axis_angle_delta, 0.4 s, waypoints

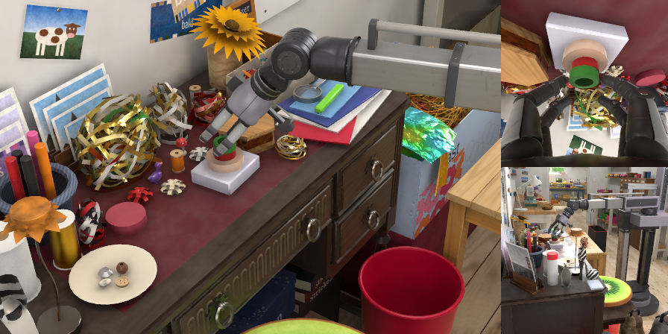R 312 -876 850, 18 -60 -78, 96 29 0, 50, tips 18 -33 147, 18 33 147, -18 30 146, -18 -30 147. Camera 1237 -61 1627, -64 -51 -57, -60 80 -4

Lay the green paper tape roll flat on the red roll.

position: -0.1 0.3 0.1; rotation: -0.97 -0.25 -0.01 0.1; gripper: 6.0; thumb: 0.0 -0.7 0.0; index: 0.0 0.7 0.0; middle: 0.0 1.0 0.0; ring: 0.0 -1.0 0.0
